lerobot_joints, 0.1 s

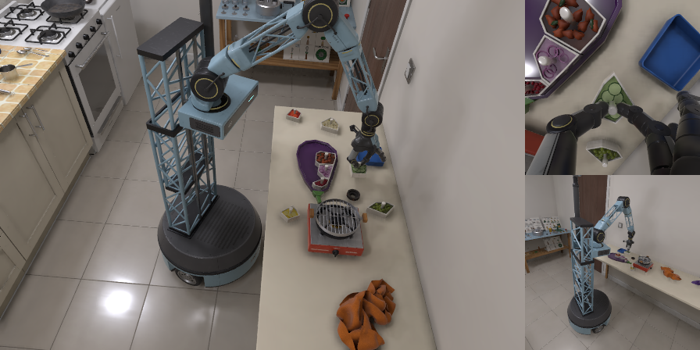R joints -16 46 -2 104 8 27 -41, 706 174 106, 4 4 -100, 66 75 6, 9, tips 0 -17 175, 30 110 168, 0 15 177, -30 110 168. Torso joints 605. Base. Camera 732 -1133 1278, -24 65 -72, 92 40 5
{"j1.pos": -16.0, "j2.pos": 46.0, "j3.pos": -2.2, "j4.pos": 104.3, "j5.pos": 7.6, "j6.pos": 27.2, "j7.pos": -40.9, "grip.pos": 6, "thumb_x.pos": 0.0, "thumb_y.pos": -17.4, "thumb_z.pos": 175.1, "index_x.pos": 30.3, "index_y.pos": 110.3, "index_z.pos": 168.1, "middle_x.pos": 0.0, "middle_y.pos": 15.2, "middle_z.pos": 177.5, "ring_x.pos": -30.3, "ring_y.pos": 110.4, "ring_z.pos": 168.2, "t1.pos": 605.3, "forward.pos": 0.0, "left.pos": 0.0, "turn_left.pos": 0.0}

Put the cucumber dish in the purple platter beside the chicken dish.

{"j1.pos": -17.8, "j2.pos": 40.1, "j3.pos": -2.0, "j4.pos": 113.3, "j5.pos": 6.9, "j6.pos": 24.4, "j7.pos": -40.2, "grip.pos": 0, "thumb_x.pos": 0.0, "thumb_y.pos": -0.4, "thumb_z.pos": 168.1, "index_x.pos": 30.3, "index_y.pos": 102.3, "index_z.pos": 173.1, "middle_x.pos": 0.0, "middle_y.pos": -11.7, "middle_z.pos": 164.5, "ring_x.pos": -30.3, "ring_y.pos": 102.4, "ring_z.pos": 173.2, "t1.pos": 605.3, "forward.pos": 0.0, "left.pos": 0.0, "turn_left.pos": 0.0}
